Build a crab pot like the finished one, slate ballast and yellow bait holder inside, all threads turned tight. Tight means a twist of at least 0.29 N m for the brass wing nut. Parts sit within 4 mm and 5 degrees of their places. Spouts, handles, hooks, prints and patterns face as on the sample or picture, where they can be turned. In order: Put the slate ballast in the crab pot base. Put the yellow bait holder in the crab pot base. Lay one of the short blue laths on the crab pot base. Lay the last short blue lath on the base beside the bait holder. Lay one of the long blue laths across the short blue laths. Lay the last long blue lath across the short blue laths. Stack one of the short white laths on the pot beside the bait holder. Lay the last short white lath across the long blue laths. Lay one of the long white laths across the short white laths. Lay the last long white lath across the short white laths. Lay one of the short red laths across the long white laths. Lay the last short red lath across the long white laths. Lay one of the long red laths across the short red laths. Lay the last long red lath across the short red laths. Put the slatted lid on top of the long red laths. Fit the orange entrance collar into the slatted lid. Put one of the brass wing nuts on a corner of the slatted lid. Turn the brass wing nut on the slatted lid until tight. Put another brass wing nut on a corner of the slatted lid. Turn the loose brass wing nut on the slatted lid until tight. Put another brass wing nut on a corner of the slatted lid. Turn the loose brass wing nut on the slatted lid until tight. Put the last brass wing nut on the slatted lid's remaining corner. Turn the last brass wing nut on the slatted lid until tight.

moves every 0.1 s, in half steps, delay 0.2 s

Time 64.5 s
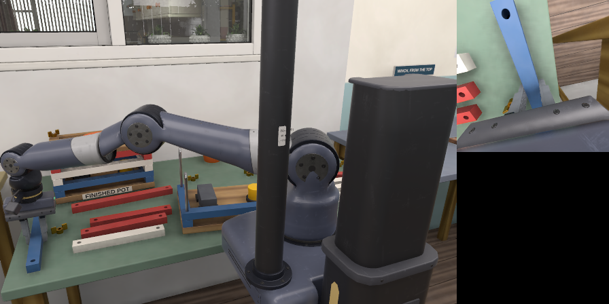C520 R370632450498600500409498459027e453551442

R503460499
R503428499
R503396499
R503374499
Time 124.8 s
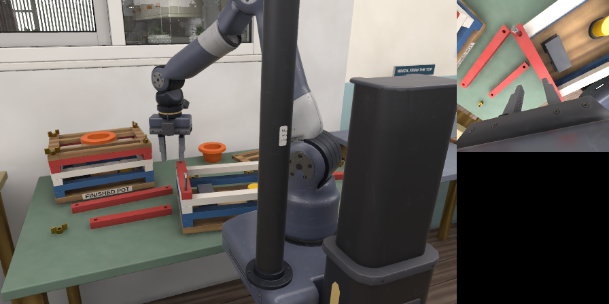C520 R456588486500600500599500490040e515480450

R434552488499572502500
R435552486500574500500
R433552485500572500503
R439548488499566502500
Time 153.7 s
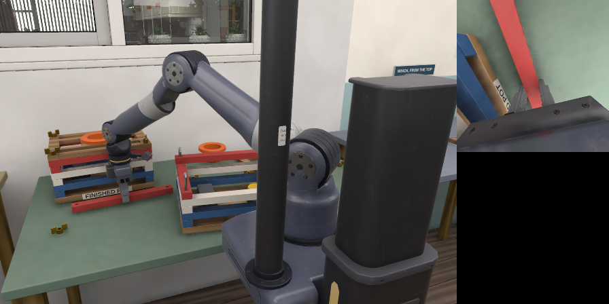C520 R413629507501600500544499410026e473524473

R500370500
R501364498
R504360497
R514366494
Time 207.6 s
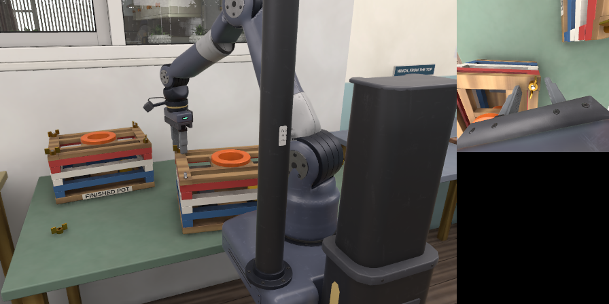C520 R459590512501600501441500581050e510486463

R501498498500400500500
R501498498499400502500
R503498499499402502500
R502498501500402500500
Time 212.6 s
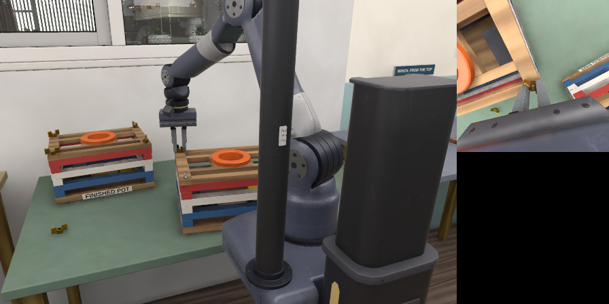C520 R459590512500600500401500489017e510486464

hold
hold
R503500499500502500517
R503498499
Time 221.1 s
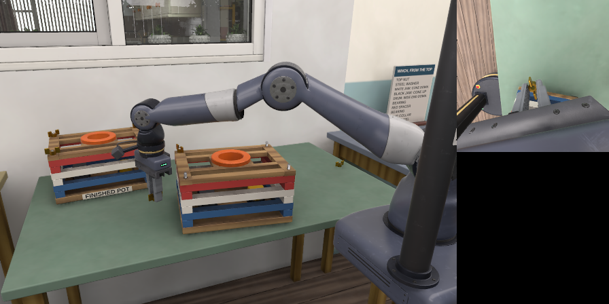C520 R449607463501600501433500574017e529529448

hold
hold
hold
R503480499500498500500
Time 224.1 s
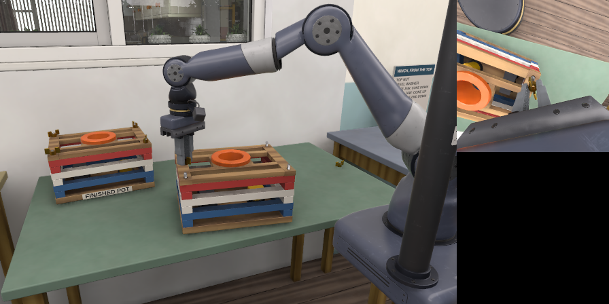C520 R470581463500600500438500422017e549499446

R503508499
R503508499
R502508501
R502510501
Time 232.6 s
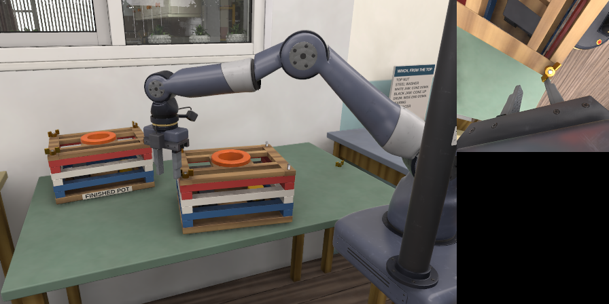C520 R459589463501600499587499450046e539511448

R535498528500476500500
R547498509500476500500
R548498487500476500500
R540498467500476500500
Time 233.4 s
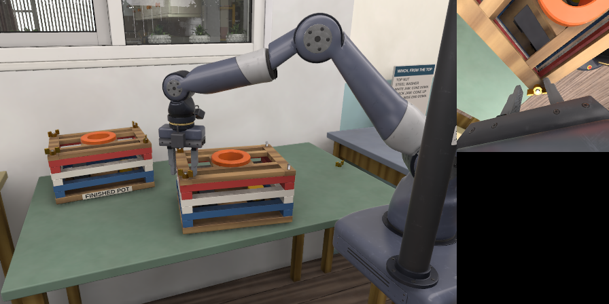C520 R469590466500600499599500484046e546503449

R503498499500486500500
R530498532
R530498532
hold
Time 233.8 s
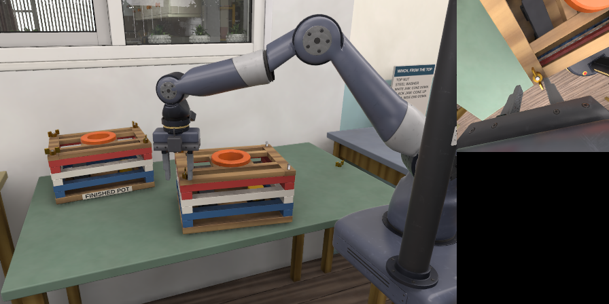C520 R467590459501600499600499499046e545504445

hold
hold
hold
hold
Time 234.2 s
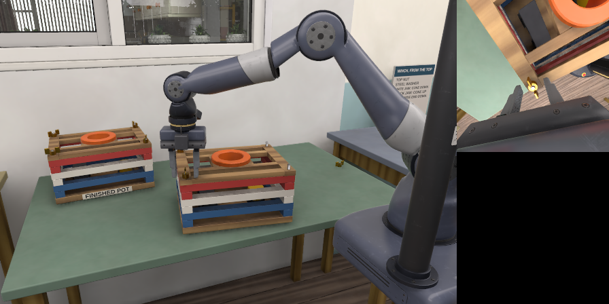C520 R470590463501600499600499499046e547502447

R502498501
hold
hold
R502500501
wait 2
R503498499500500500468
hold
R503498499502500501500
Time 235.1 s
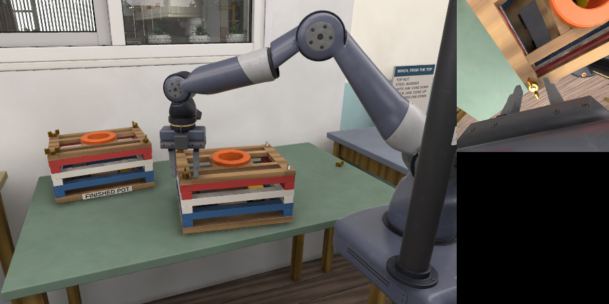C520 R470590463501600499600499499046e547502447

hold
hold
hold
hold
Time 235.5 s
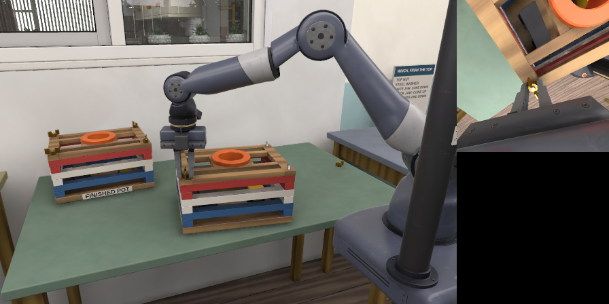C520 R470590463500600499600500499017e547502447

R503498499500500500496
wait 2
R503498499500520500500
R503498499500542500500
R503498499500568500500
R503498499500586500500
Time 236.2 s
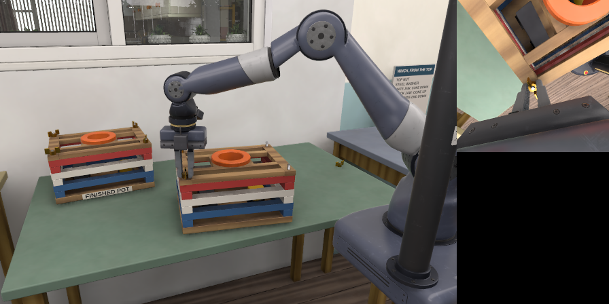C520 R470590463500600499599499489017e547502447

R500498500500596500500
R500498500500598500500
R500498500500598500500
R500498500500600500500
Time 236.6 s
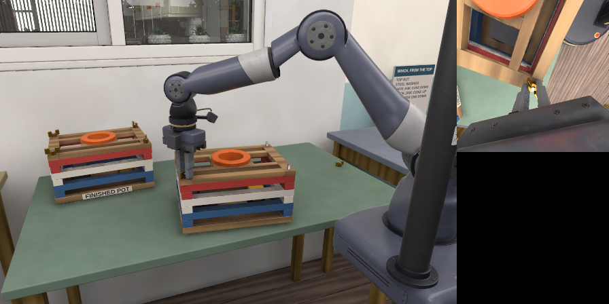C520 R470590463500600499573499432017e547502447

R500498500499596502500
R500498500501596503500
R500498500502598501500
R502498501500600500500
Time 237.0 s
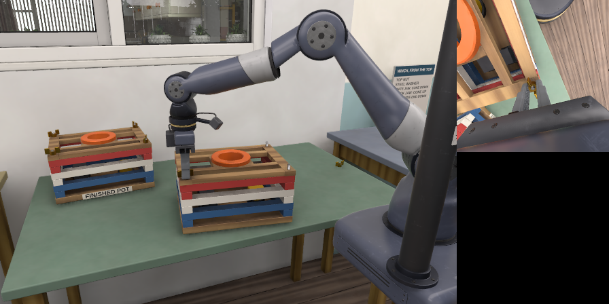C520 R470590463500600499509499400017e547502447

R503498499500600500500
R503498499500600500500
R503498499499598502500
R503498499499598502500
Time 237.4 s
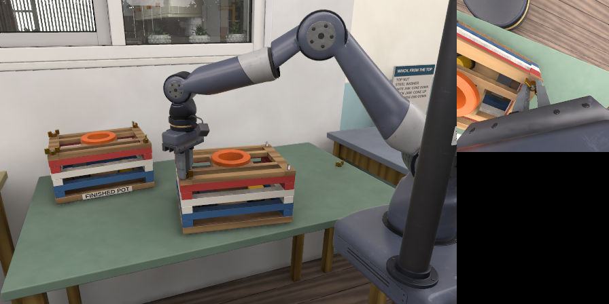C520 R470590463500600500440501420016e547502447

R503498499500600500500
R503498499500596500500
R503498499500584500500
R502498501500572500500
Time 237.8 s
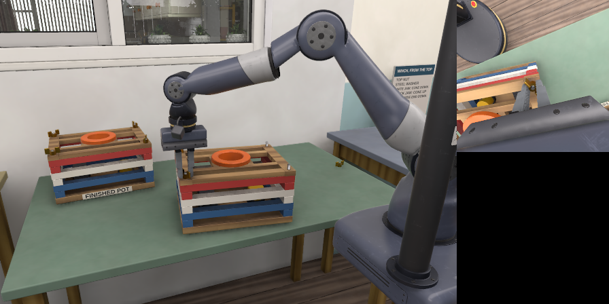C520 R470590463501600500402501480016e547502447

R502498501502566501500
R502498501502560501500
R502498501502546501500
R502498501500532500500
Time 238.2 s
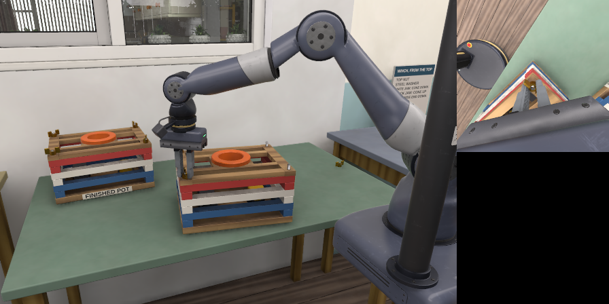C520 R470590463501600500405501531016e547502447

R502498501500524500500
R502498501500522500500
R502498501500524500500
R502498501500524500500
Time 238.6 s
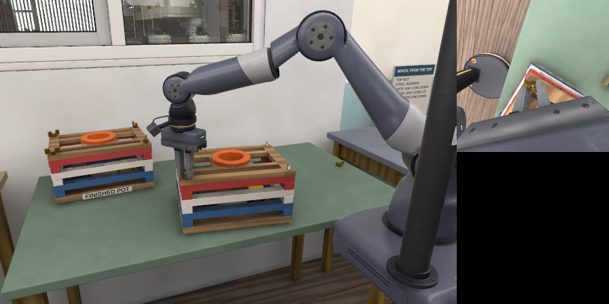C520 R470590463501600500413501549016e547502447

R502498501500522500500
R502498501500522500500
R502498501500524500500
R502498501500524500500
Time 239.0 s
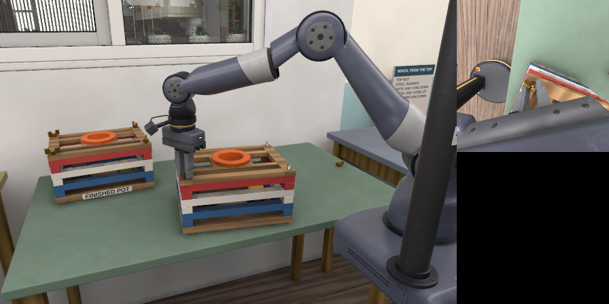C520 R470590463501600500422501563016e547502447

R502498501501524503500
R502498501501524503500
R502498501500524500500
R502498501500522500500
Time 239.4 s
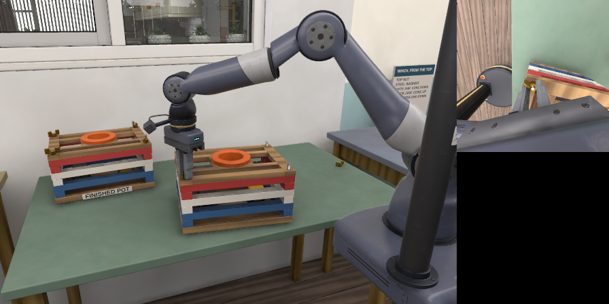C520 R470590463501600500433500574017e547502447

R502498501500522500500
R502498501500524500500
R502498501500524500500
R502498501500524500500
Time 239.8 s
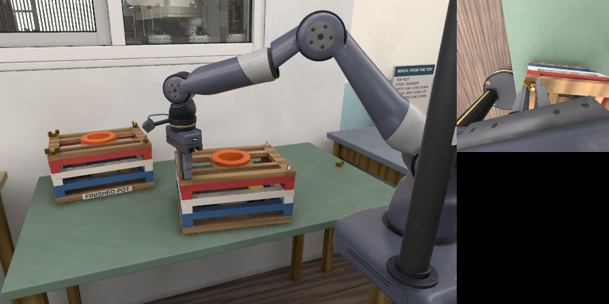C520 R470590463501600500444500583017e547502447

R502498501500524500500
R502498501500524500500
R502498501500524500500
R502498501500524500500
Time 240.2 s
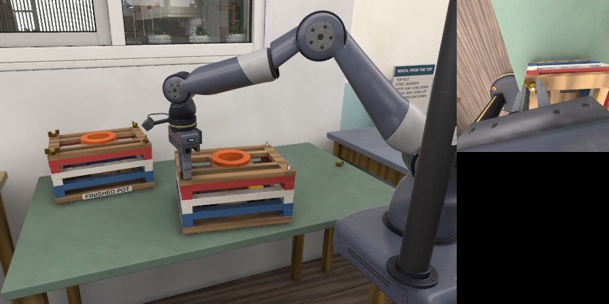C520 R470590463501600500458501591017e547502447

R502498501500524500500
R502498501500524500500
R502498501502522501500
R502498501500496500500
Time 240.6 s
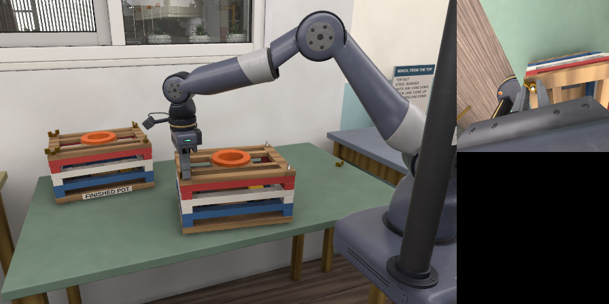C520 R470590463501600500469501595017e547502447

hold
hold
hold
hold
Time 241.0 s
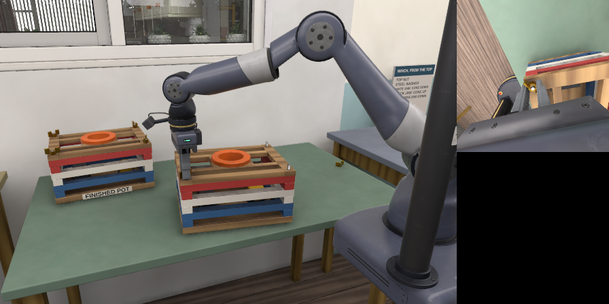C520 R470590463501600500470501595017e547502447

R502498501500502500517
hold
hold
hold
hold
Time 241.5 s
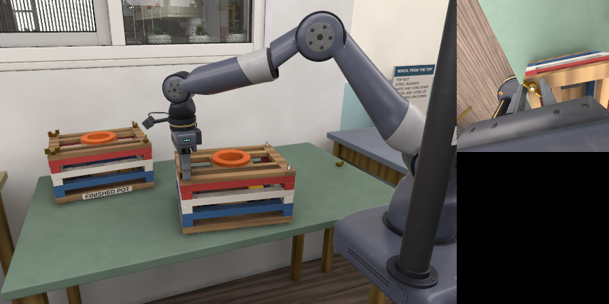C520 R470590463501600500470500596034e546502447

hold
hold
hold
R504500497
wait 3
R504480502
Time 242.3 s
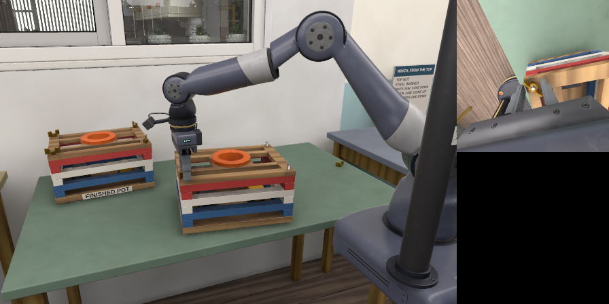C520 R470590463502600500471501596034e547502447

R507462508500496500500
R521450534500478500500
R534450563499456502500
R545470590499440502500
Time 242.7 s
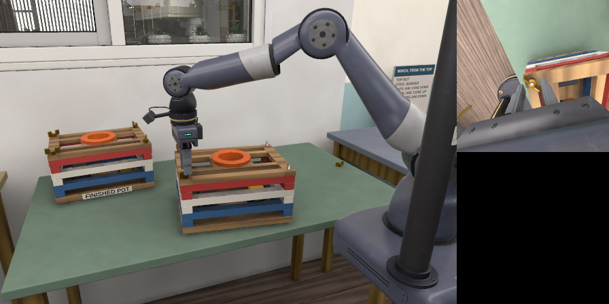C520 R471585464502600500467501595034e548501447

R553492605500430500500
R557504610500426500500
R557506610500424500500
R557506610500424500500
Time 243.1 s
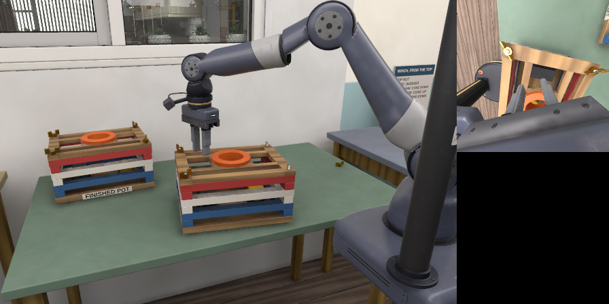C520 R480580485501600500429501570034e554497454

R556506611500424500500
R556506611500424500500
R558506612500424500500
R556506611500424500500
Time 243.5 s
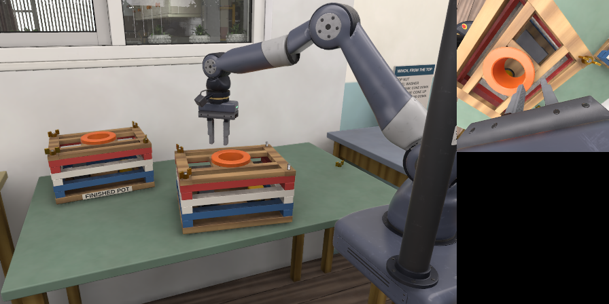C520 R490582506500600499404501528034e559498465

R558506612500424500500
R557508610502424501500
R555508609502424501500
R557514610502424501500
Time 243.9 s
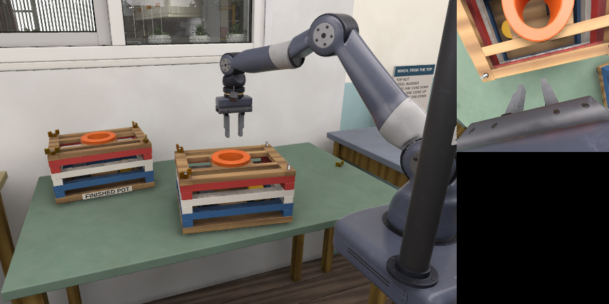C520 R503584533501600499406500466034e562503477

R555530602500430500500
R544566580500444500500
R527598551502462501500
R515610524502482501500
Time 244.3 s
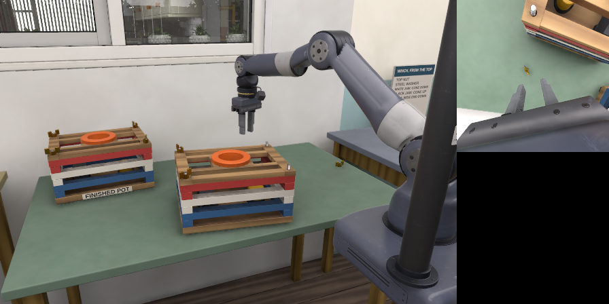C520 R514589557500600499437499423034e565512491

R506602506
R501578498
R501550498
R501524498
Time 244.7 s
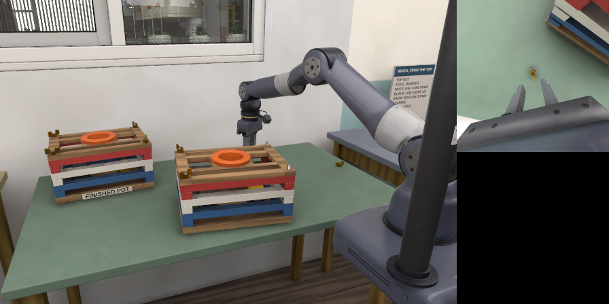C520 R516612562500600499446499416034e564523499

hold
hold
hold
hold
R503514499
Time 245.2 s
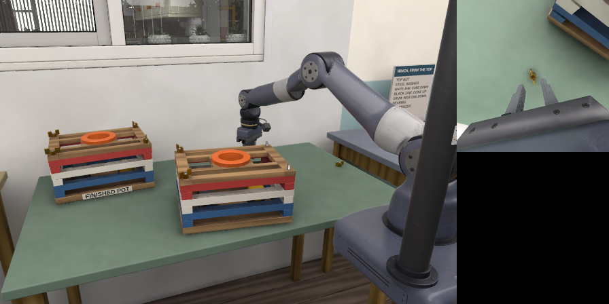C520 R516617561500600499446499416034e563526500

R500534500
R501552498501502498500
R501554498
R501548498
R503534499
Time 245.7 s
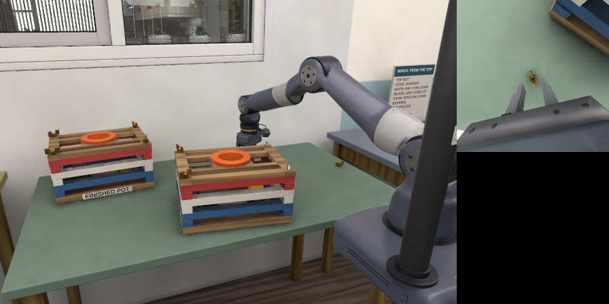C520 R516622562500600499446499416034e561530501

R503516499
hold
hold
R500498500501500503480
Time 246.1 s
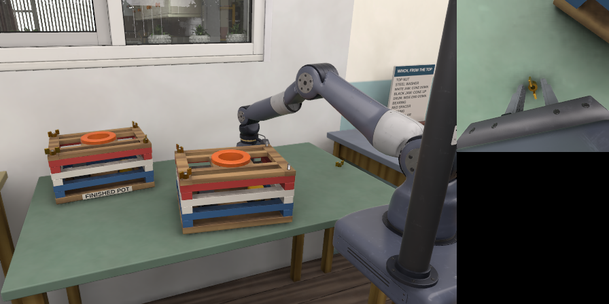C520 R516632562501600499445500416034e560534502

hold
R503498499500500500500
hold
hold
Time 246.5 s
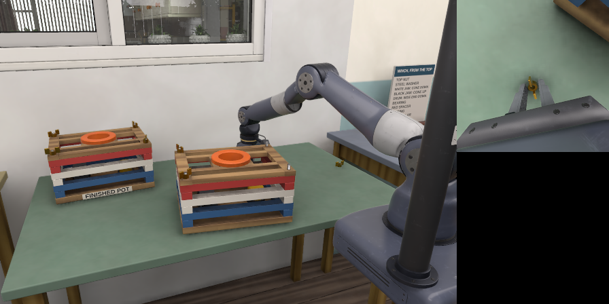C520 R516632562500600500445500416020e561534502

hold
R503482499500500500496
R504462497
R504434493
R508410486
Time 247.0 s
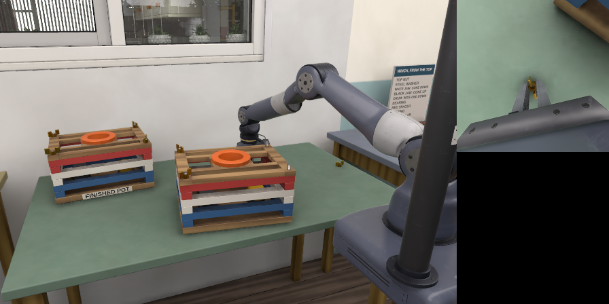C520 R516632562500600499445500416017e561534502

R512394470
R518392453
R525396436
R529402425
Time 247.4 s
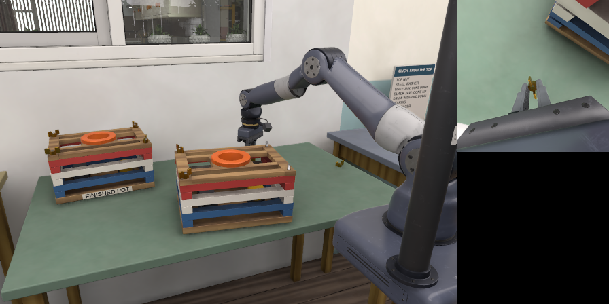C520 R517613558500600500446500416017e564521497

R532406419498498499500
R532408419
R529418425
R526432430500498500500
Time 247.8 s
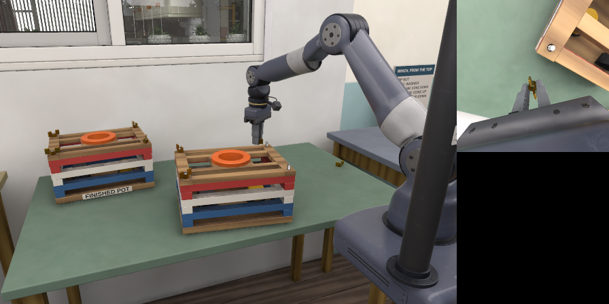C520 R523592543500600500446500416017e572500483

R520464450
R514494469
R507506488
hold
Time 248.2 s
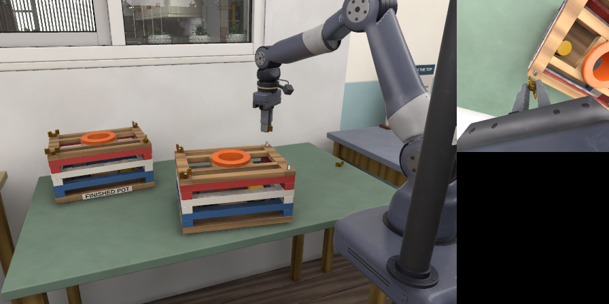C520 R529578529500600500447500415017e579488470

hold
hold
R501502498
R501506498
R499510497
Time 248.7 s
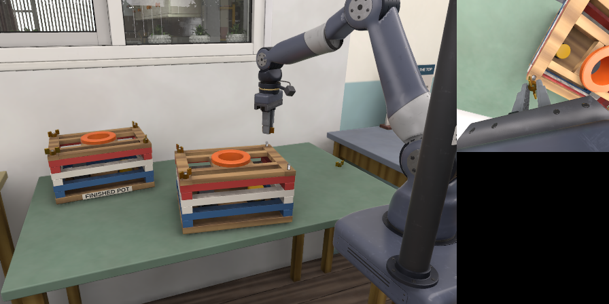C520 R529579528500600500447500415017e580488469

R499510497499500502500
R501510498
R502508501
R501508498
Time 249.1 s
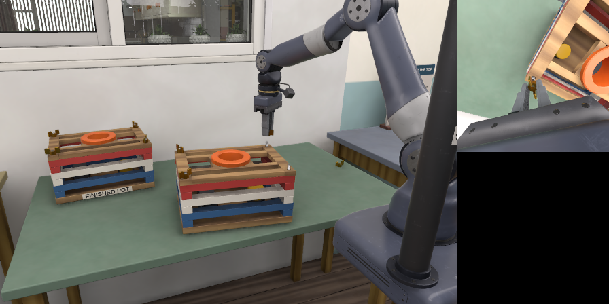C520 R529581527500600499447500415017e579488470

R501508498
R503510499
R502510501
R503508499
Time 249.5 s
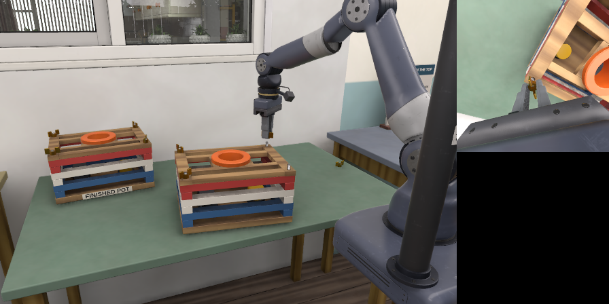C520 R529583527500600499447499415017e579489471

R503508499
R503510499
R501510498
R501510498
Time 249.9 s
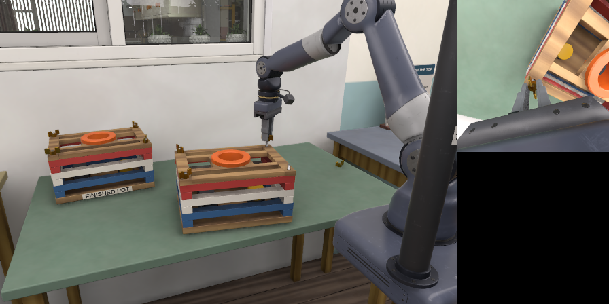C520 R529586527500600499447499415017e578489471

R503508499
R503504499
hold
hold
